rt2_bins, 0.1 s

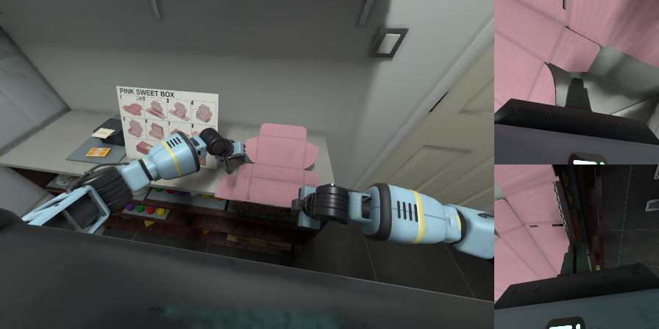R 416 -111 874, 37 17 -91, -93 1 -38, 3. L 621 110 873, 45 -38 -81, 1 91 -42, 0. Base. Head 9 49. Camera 119 11 1418, 65 10 -75, 15 -99 0

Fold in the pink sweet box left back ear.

0 128 128 128 128 128 128 255 118 128 130 128 128 128 255 128 128 128 128 128
